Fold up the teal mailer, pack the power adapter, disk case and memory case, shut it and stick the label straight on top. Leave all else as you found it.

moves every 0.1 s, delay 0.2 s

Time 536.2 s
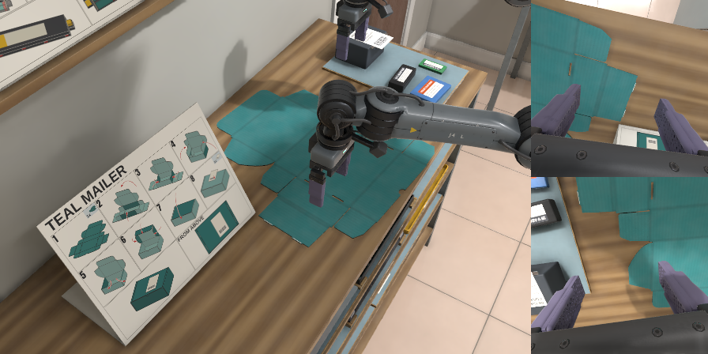C546 R551711567500600500445500416094e640653548 L528717448500600500445500416094e617669434

hold
L499500501
L493499505499503502500
L483497513499508505500
L474494522498512509500
L466492532498516512500
L461490540497521514500
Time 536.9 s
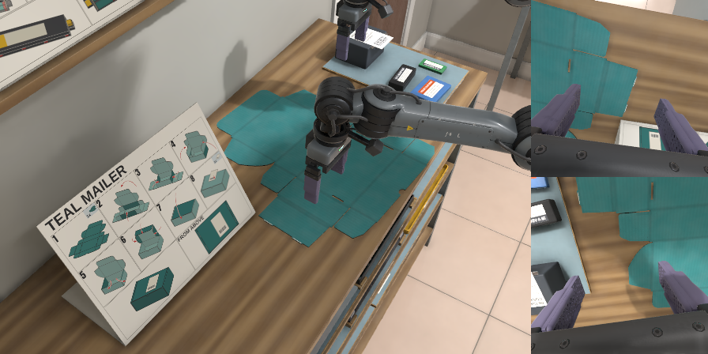C546 R551711567500600500445500416094e640653548 L523716453495600499439496421094e613669433

L458488549497526516500
L460488557497530517500e465492493
L466490561497532516500e461489491
L475495560498534515500e461487490
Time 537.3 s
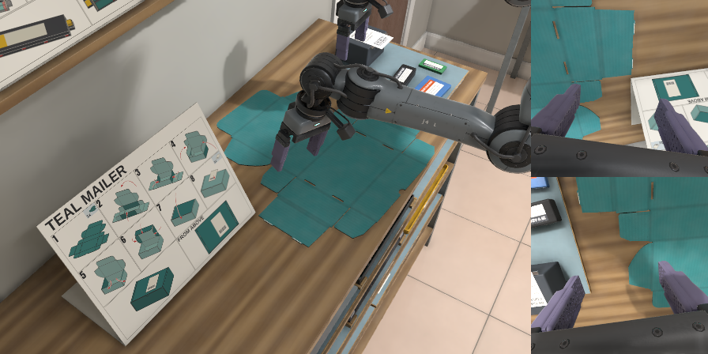C546 R551711567500600500445500416094e640653548 L506711472473596500418477447094e599666430

L485502556498536512500e461484489
L496510546496536508500e461481488
L504519531495535504500e462478486
L511527511493533499500e465476485
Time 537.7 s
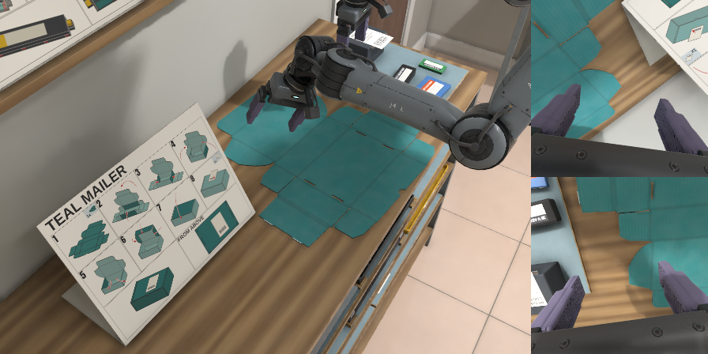C546 R552711567500600500445500416094e640653548 L497711497457589514410458495094e582659426

L515532490491529495500e468475484
L517533472490524491500e470474483
L517532457490519488500e474474483
L515527446489514487500e478475484
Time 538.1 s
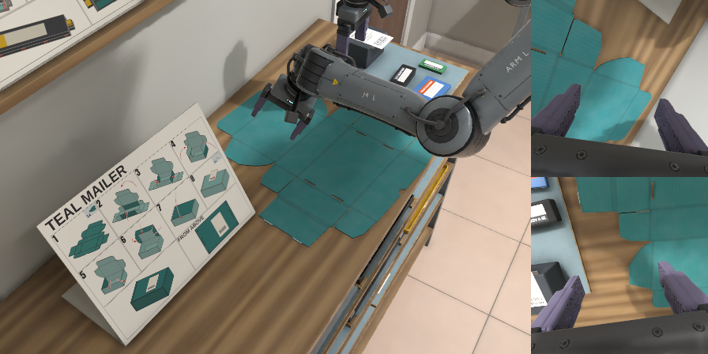C546 R551711567500600500445500416094e640653548 L502723499468592521417462541094e567648419

L513521441489510487500e482477486
L512514443490506488500e485480488
L510508449491504489500e488483490
L508505459493502491500e492488493
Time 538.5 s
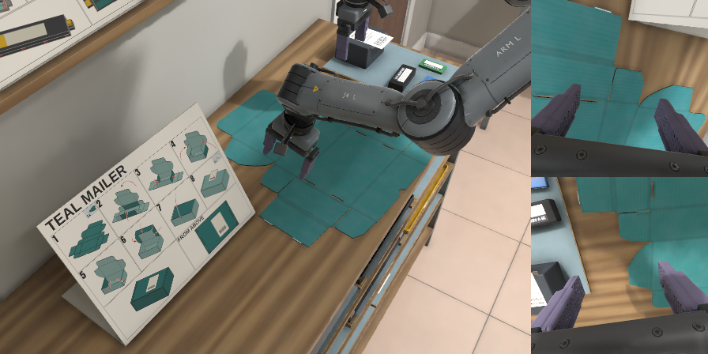C546 R551711567500600500445500416094e640653548 L508734475488599509422485561094e559638413

L505502471495500494500e495492496
L503500486497500497500e497495499
L501500496
hold
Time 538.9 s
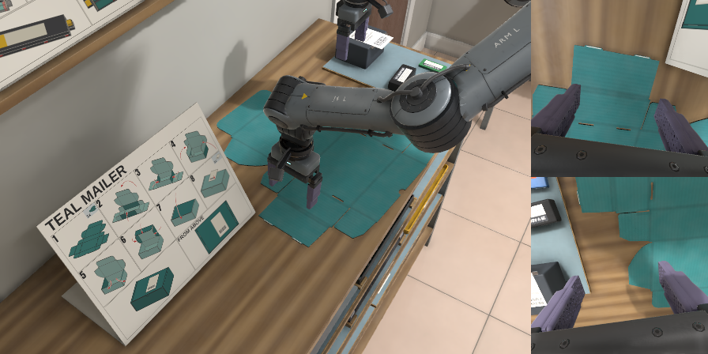C546 R551711567500600500445500416094e640653548 L511735460499600500423499563094e557634410

hold
L500500500
hold
R498500502502499501500
R493500506505497503500
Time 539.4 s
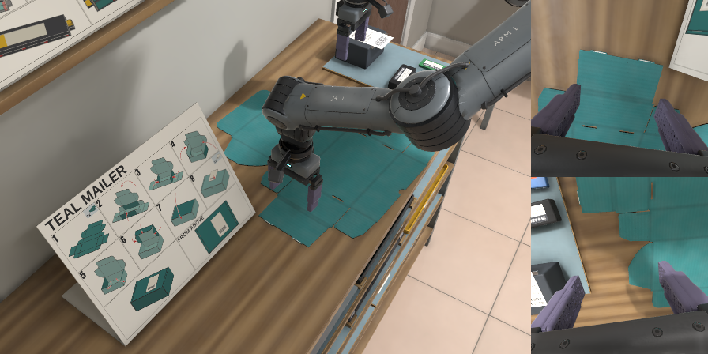C546 R551711567500600500445500416094e640653548 L511735459500600500423500563094e556634410

R488500511508494506500
R484501514511490509500
R480502513513487511500e506500519
R479503511513484512500e507499524
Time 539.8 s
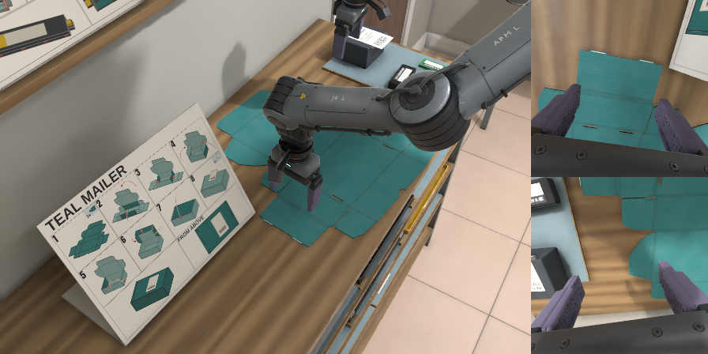C546 R547711571491599512453506412094e641653551 L511735459500600500423500563094e556634410

R480506507512480512500e508499526
R484511500511476511500e510498528
R484508492509473511500e508494531
R482496484507470510500e502487533
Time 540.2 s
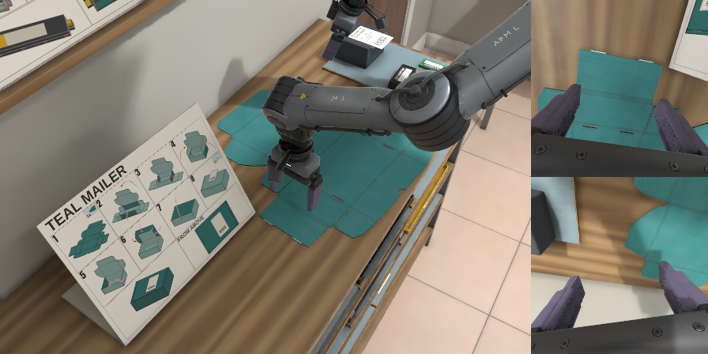C546 R538714574469592524479518404094e644652562 L511735459500600500423500563094e556635410

R486488478505468508500e497480535
R499492477503468503500e496476536
R517504481501469497500e497474535
R534513488500472491500e499473533
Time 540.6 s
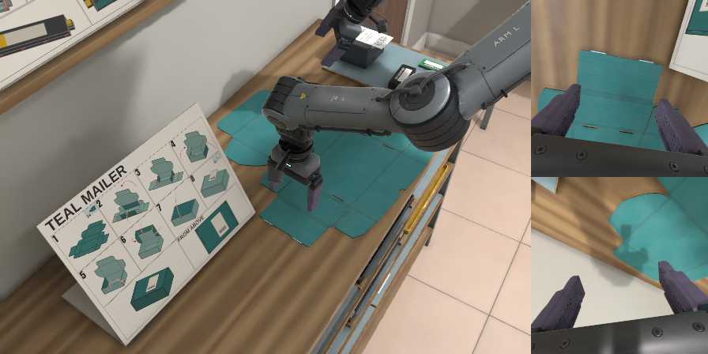C546 R533712566451586513522527406094e644644577 L511735459500600500423500563094e556634410

R548518498499476486500e500473531
R559520509499481482500e501473529
R565519518499486479500e502474525
R566515523499490479500e503476521
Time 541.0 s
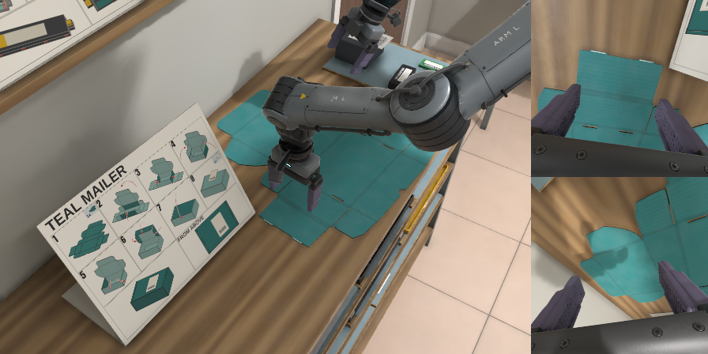C546 R553719564466594497558519421094e645633591 L511735459500600500423500563094e556635410

R563510525499493480500e504479518
R557506524500496482500e503482515
R546502521500498485500e502486511
R533500515500499488500e501490507
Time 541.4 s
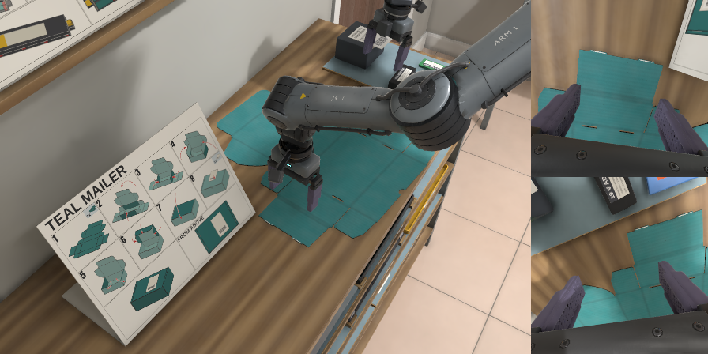C546 R580724574494600494569499428094e648624600 L511735459500600500423500563094e556634411

R519499509500500493500e499494503
R508500503
R502500501500500499500
R500500500
